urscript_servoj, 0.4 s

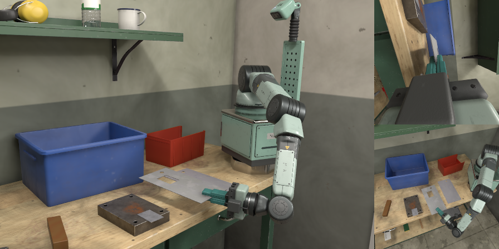R joints -75 96 -19 53 -54 93 53, 389 326 64, 71 -71 3, 0 5 100, 5. Camera 863 1242 505, -39 -89 -21, -92 40 2
servoj([-1.3086, 1.6821, -0.3341, 0.9330, -0.9468, 1.6252, 0.9276])
rq_move(241)

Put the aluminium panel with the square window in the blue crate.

servoj([-1.2776, 1.5162, -0.4105, 1.1471, -1.0712, 1.5938, 0.8342])
rq_move(255)
